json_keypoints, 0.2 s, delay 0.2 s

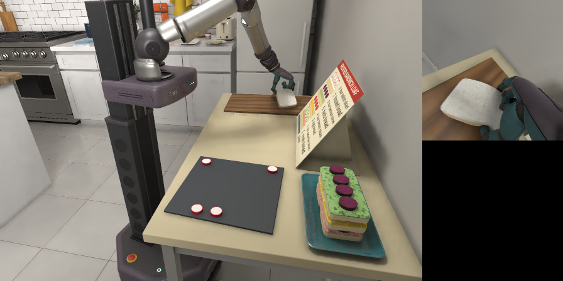R 406 539 65, 0 0 -100, 86 51 0, 41, tips 15 9 118, 15 86 120, 6 43 72, -10 40 64, -21 39 58. Base. Camera 683 -800 522, -40 78 -47, 90 44 -4
{"arm": {"points": [405.8, 539.3, 185.2, 379.7, 523.1, 65.2, 432.3, 554.4, 65.2], "thumb": [15.4, 8.6, 118.3], "index": [15.2, 86.2, 119.9], "middle": [5.9, 43.3, 72.0], "ring": [-10.0, 40.2, 63.9], "little": [-21.0, 39.2, 57.6]}, "base": [0.0, 0.0, 0.000]}

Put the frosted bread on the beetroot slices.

{"arm": {"points": [404.7, 469.5, 246.8, 379.0, 454.0, 126.8, 430.9, 483.7, 126.8], "thumb": [15.3, 9.4, 118.2], "index": [15.2, 85.4, 120.4], "middle": [5.9, 43.3, 71.9], "ring": [-10.1, 40.3, 64.4], "little": [-20.6, 39.3, 57.5]}, "base": [-0.1, -0.2, 0.000]}
